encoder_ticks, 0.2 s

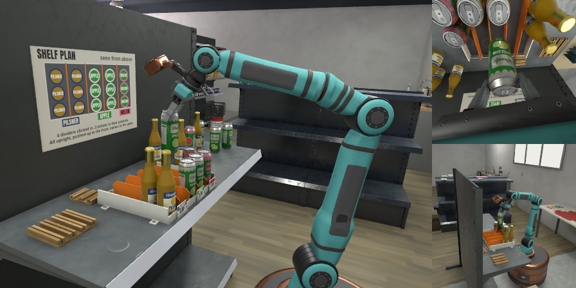R joints -21 -14 93 -6 69 10, 584 174 287, 52 10 -85, -19 98 0, 58. Base. Camera 98 1011 460, 34 -90 -26, -93 -36 4
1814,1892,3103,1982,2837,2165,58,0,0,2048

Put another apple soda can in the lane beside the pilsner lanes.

1814,1890,3100,2000,2842,2142,48,0,0,2048
